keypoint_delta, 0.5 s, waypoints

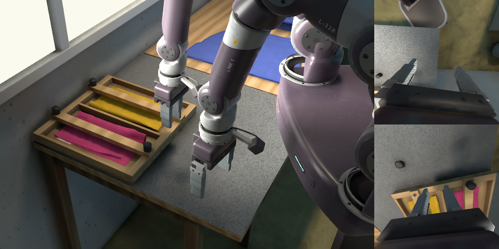R -24 752 949, -1 100 0, -51 -1 -86, 37. L 72 707 684, 0 100 0, -60 0 -80, 94. Base. Camera 849, 2 63 77, 100 -2 0

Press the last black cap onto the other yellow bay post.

R565503578501500501501500501 L500500500500500500500500500 B500500500
